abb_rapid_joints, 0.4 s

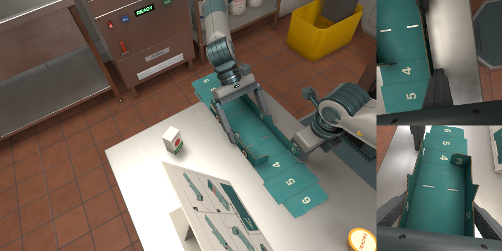R joints 72 41 -84 105 -84 53 -33, 586 -45 17, 1 64 -77, 100 -2 0, 121. L joints 81 37 -88 118 83 -82 -10, 517 106 19, 0 -14 -99, -100 2 0, 0. Torso joints 643. Camera 895 316 692, -18 -58 -80, -88 46 -14
T_ROB_R: MoveAbsJ [72.2,41.1,-83.6,104.7,-83.9,52.9,-33.1], vmax, fine, tool0;
T_ROB_R: g_MoveTo 120.8;
T_ROB_L: MoveAbsJ [80.9,36.7,-88.4,117.7,83.1,-82.0,-10.4], vmax, fine, tool0;
T_ROB_L: g_MoveTo 0.0;
Set_torso [642.7];

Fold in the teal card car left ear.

T_ROB_R: MoveAbsJ [72.2,41.0,-83.6,104.7,-84.0,52.9,-33.1], vmax, fine, tool0;
T_ROB_R: g_MoveTo 115.4;
T_ROB_L: MoveAbsJ [81.2,33.4,-87.9,111.2,83.7,-82.1,-13.5], vmax, fine, tool0;
